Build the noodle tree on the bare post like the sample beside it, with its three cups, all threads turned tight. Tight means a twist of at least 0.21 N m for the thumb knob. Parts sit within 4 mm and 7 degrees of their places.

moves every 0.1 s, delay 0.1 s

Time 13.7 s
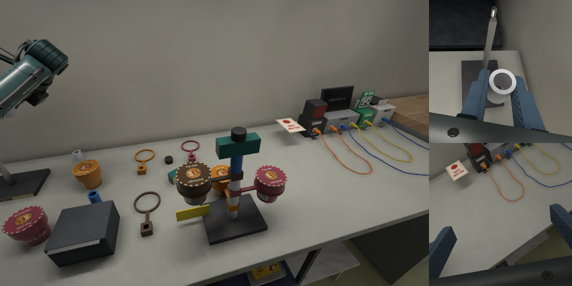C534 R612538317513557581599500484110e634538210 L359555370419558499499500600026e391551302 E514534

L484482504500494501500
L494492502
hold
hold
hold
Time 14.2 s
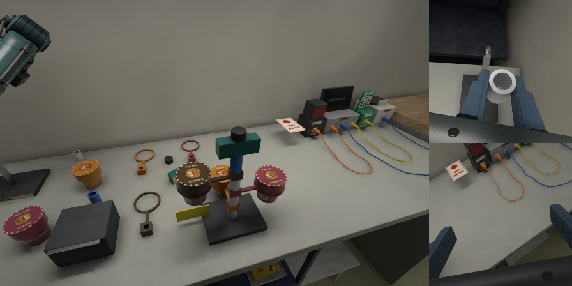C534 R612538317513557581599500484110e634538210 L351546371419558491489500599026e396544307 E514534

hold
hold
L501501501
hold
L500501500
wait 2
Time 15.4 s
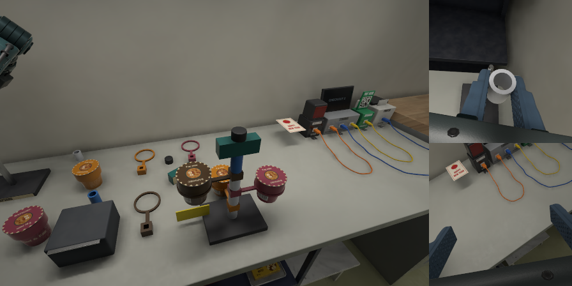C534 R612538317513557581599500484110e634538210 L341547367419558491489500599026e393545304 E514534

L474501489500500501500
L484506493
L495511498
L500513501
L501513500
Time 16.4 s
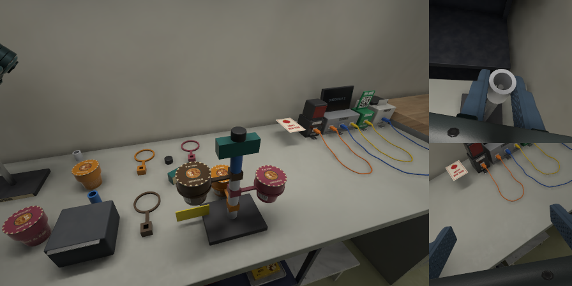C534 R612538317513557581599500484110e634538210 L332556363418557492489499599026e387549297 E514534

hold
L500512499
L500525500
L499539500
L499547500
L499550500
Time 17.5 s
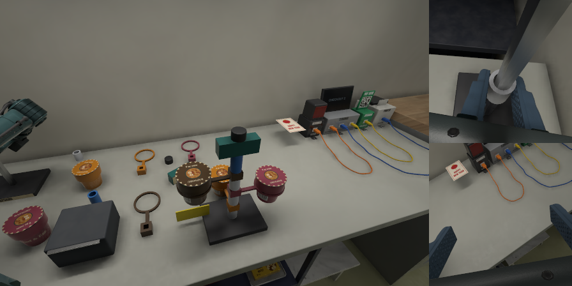C534 R612538317513557581599500484110e634538210 L332594363418557492490500599026e386561293 E514534

L500544500
L500537500
L501527501
L501517501
L500508500
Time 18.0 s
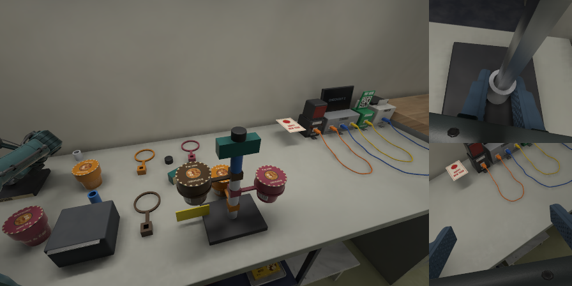C534 R612538317513557581599500484110e634538210 L332616364418557492490500599026e390569295 E514534

L500503500500500499500
hold
hold
L500503500500500499529
hold
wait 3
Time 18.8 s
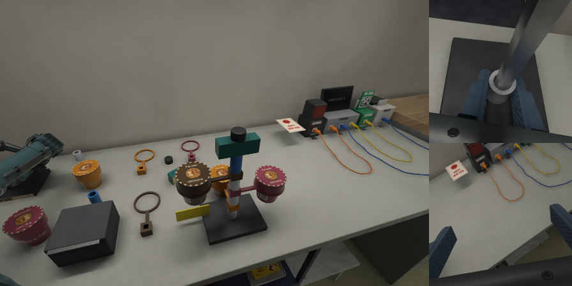C534 R612538317513557581599500484110e633538210 L332617364418557492490500599026e391570296 E514534

hold
hold
hold
hold
hold
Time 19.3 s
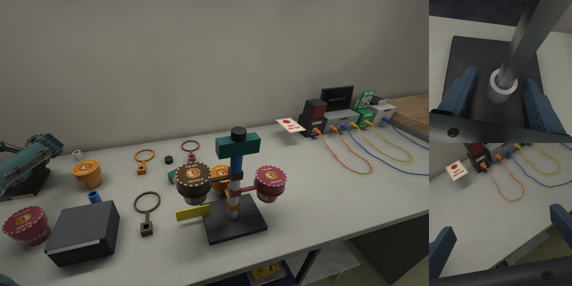C534 R612538317513557581599500484110e634538210 L332618363419557492490500599055e391570296 E514534

L502499501
L512494502
L522490502e495494498
L526488502
L524488502
L515493501
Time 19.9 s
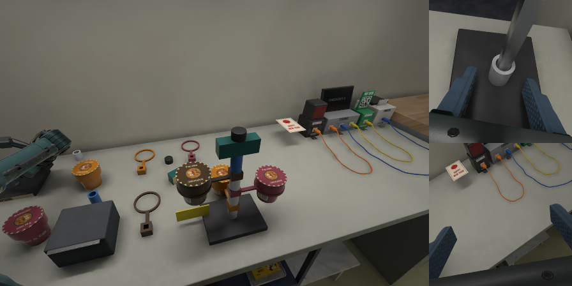C534 R612538317513557581599500484110e634538210 L340614364419557492490499599055e390568295 E514534

L505498500
hold
hold
L499489505505499505500
L499475510511498510500
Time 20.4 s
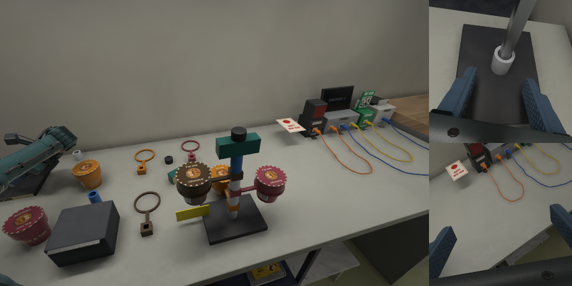C534 R612538317513557581599500484110e634538210 L344612365418557492489498599055e389568295 E514534

L499458516518498515500
L499445521525499520500
L501441521528500521500
L504441520530502520500
L508443518531505518500
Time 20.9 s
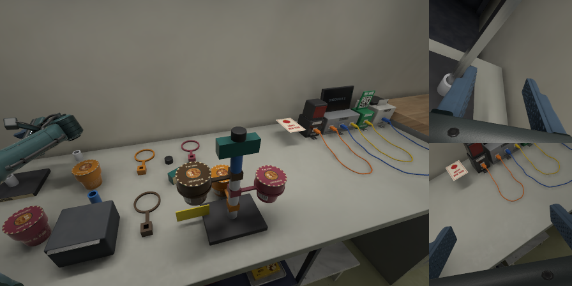C534 R612538317513557581599500484110e634538210 L345585375404527509496455589055e389565295 E514534

L511444517531507517500
L513448515530509515500
L515450515530512514500
L519453514530515513500
L522455513529518512500
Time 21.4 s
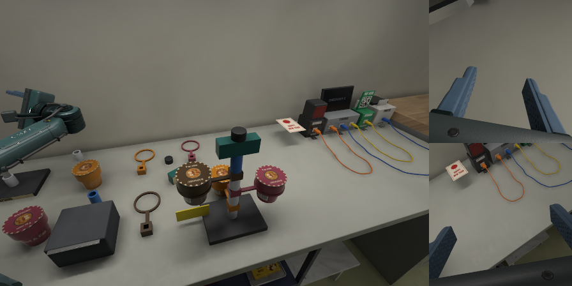C534 R612538317513557581599500484110e634538210 L352556384406487531527416547055e386562294 E514534

L526458513527521510500
L529461513525523509500
L533465513523526508500e494493494
L537469513521529507500
L540475512517531505500
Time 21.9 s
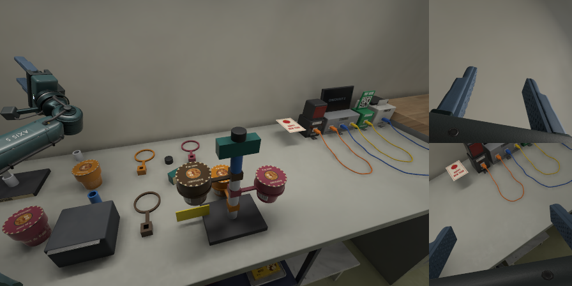C534 R612538317513557581599500484110e634538210 L368535391431452554549414487055e383560291 E514534

L544481513513533505500
L547487514508534505500
L550494514503535505500
L552504514498535505500
L552513514493534505500
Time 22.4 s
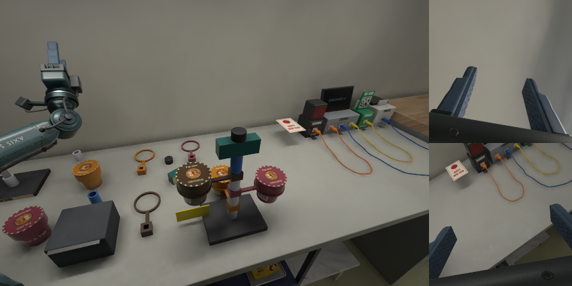C534 R612538317513557581599500484110e634538210 L394528399478438575533423446055e381558287 E514534

L551524513486532505500
L549535513481529507500
L541546512476524509500
L530553510473518510500
L518554507473512509500
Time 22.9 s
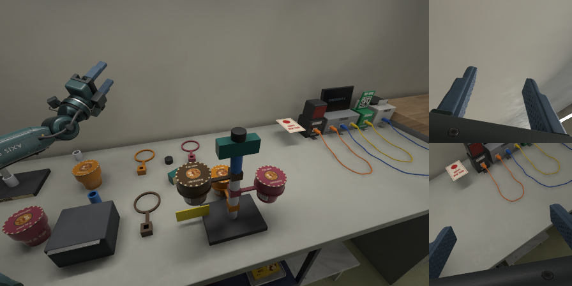C534 R612538317513557581599500484110e634538210 L420546406528468591517409463055e379556285 E514534

L508549505475507509500
L502544504478504509500
L497534502483500507500
L494524500488499505500e499489502
L494521499490499505500e500484504
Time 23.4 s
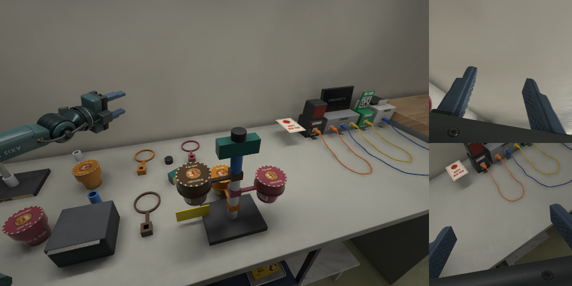C534 R612538317513557581599500484110e634538210 L422570408537511592529404500055e379553286 E514534

L493520500491499505500e501482504
Re499501500 L493522500490498505500e502481505
Re499499500 L494521499490498505500e504478507
L482530497485494508500e504484505
L466544494478490513500e502495503
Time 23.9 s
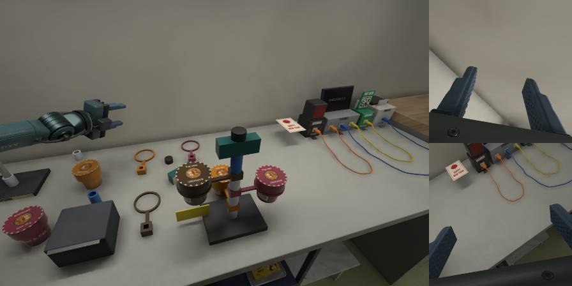C534 R612538317513557581599500484110e634537210 L417581407531531590538409518055e380543288 E514534

L454550489474486517500
L446545485474483518500
L442532482477480518500
L439524477478478519500
L438515473480477519500e506495508
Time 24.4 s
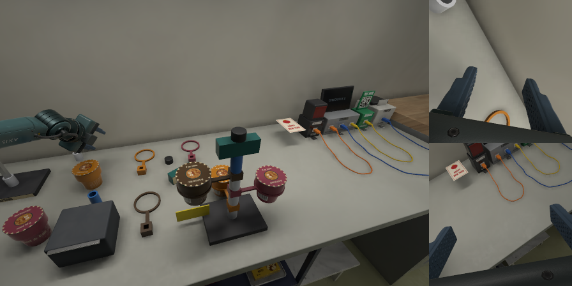C534 R612538317513557581599500484110e634537210 L389603399488572568547443568055e381542291 E514534

L438508469482476520500
L442499466484475520500
L446492462485474520500
L452485460485473520500
L457480457486473520500e507503510
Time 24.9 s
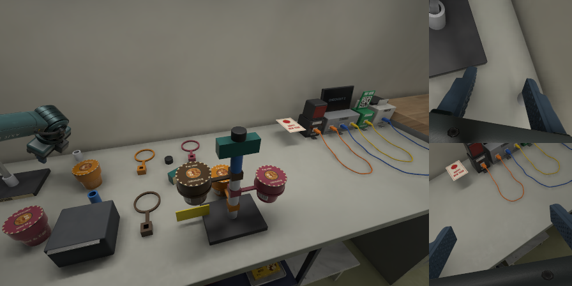C534 R612538317513557581599500484110e634537210 L357603380437573525520484597055e384540294 E514534

L468480462489477517500e505505507
L480483471492483512500
L491489483496490507500
L497495494
L499499499499499501500
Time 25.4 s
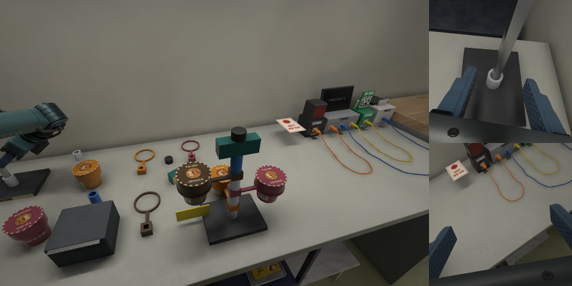C534 R612538317513557581599500484110e634537210 L344594365419558492490500599055e386540297 E514534

hold
hold
B501497500
B505490501
B510483501
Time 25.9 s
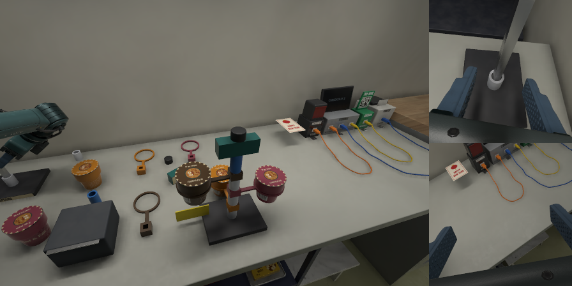C534 R612538317513557581599500484110e634537210 L344594365419557491489501599055e387540298 E514534

B514478501
B513478500
B510483500
hold
hold
